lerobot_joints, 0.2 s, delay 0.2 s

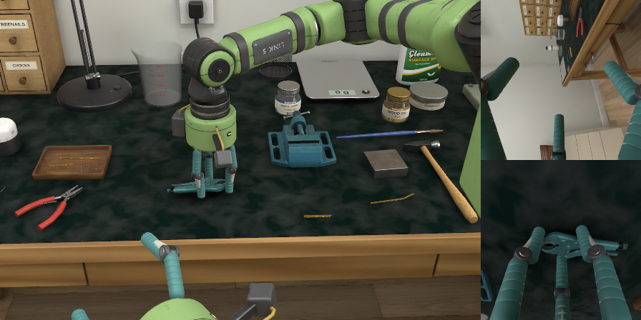R joints 56 71 -66 102 -102 84 -106, 433 -380 22, 0 1 -100, 71 70 0, 44. L joints 43 48 -60 117 -120 17 -57, 511 1 168, 50 -84 -19, -54 -13 -83, 102. Torso joints 688. Camera 410 412 601, -3 -83 -56, -100 3 0
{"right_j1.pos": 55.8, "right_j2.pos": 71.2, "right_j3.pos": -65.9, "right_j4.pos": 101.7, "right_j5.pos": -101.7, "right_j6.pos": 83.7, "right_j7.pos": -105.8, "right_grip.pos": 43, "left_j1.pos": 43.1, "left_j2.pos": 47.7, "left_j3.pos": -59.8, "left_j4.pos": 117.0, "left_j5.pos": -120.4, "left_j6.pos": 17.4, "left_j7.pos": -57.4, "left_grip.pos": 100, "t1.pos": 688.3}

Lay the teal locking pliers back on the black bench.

{"right_j1.pos": 54.7, "right_j2.pos": 70.8, "right_j3.pos": -66.4, "right_j4.pos": 101.2, "right_j5.pos": -102.7, "right_j6.pos": 82.2, "right_j7.pos": -105.9, "right_grip.pos": 39, "left_j1.pos": 43.1, "left_j2.pos": 47.8, "left_j3.pos": -59.9, "left_j4.pos": 117.0, "left_j5.pos": -120.3, "left_j6.pos": 17.3, "left_j7.pos": -57.4, "left_grip.pos": 100, "t1.pos": 688.4}
